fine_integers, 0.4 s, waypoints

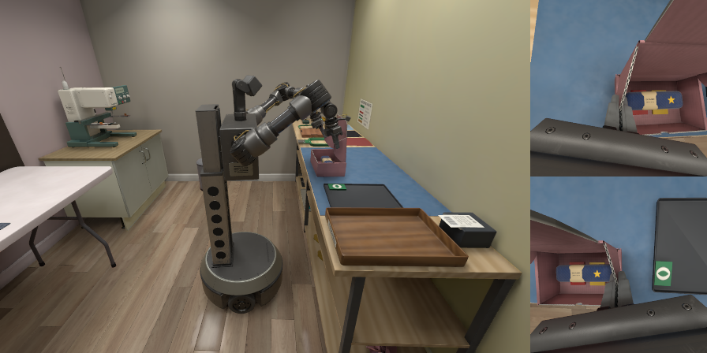R 567 -40 187, 32 3 -95, 12 -99 1, 2. L 575 212 174, 47 -14 -87, -30 -95 -2, 2. Base. Camera 100 -1305 615, 5 90 -42, 100 -6 -2
56729,-4005,18669,-30891,-1957,-5040,184,57526,21158,17360,29421,-4624,7787,185,0,0,0

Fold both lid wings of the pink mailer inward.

55710,-2662,17424,-30685,1575,-7561,0,56497,19674,15774,29306,-1178,10333,0,1,0,0
